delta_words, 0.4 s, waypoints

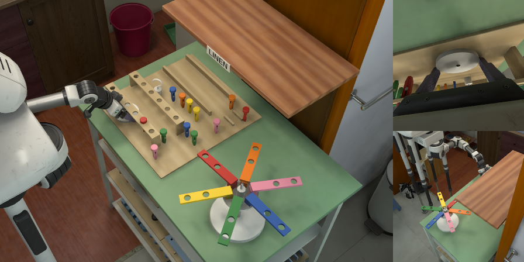R -256 1386 1235, 47 81 35, -60 0 80, 94. Camera 1411, 1 77 63, 100 -1 0

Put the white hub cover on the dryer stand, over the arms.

R left 2 up 2 near 2 tipleft 1 close 10
